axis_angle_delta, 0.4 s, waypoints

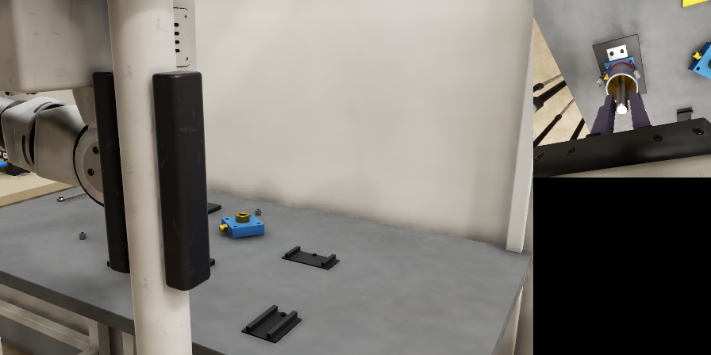R 519 231 172, 0 0 -100, 100 0 0, 22. Base. Camera -204 -461 430, 82 52 -25, 53 -85 0

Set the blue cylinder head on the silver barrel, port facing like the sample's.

position: 0.0 0.0 0.2; gripper: 3.2
base: 0.0 0.0 0.0
